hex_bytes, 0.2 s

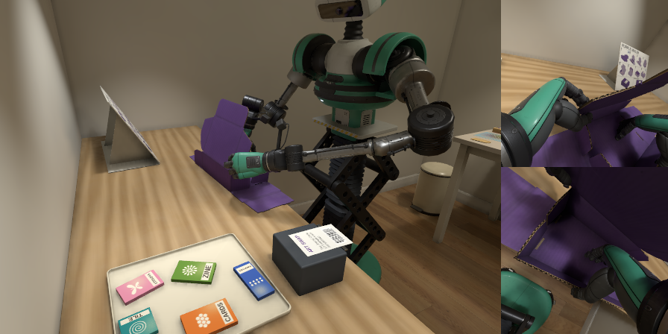R -13 439 1057, 29 94 17, -83 33 -45, 78, tips 19 11 125, 21 105 125, 4 105 125, -12 107 121, -28 103 103. L -52 371 887, -41 49 77, 91 15 38, 6, tips 15 -30 123, 23 -50 125, 7 -51 125, -10 -40 63, -21 -39 57. Base. Camera 475, 0 39 92, 100 -1 0

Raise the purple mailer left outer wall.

8008008008008008002AE8008008008008008008008008008008008008008008008057DB7F076A8396E5FA7800800800800800800800800800800800800800800800800800800
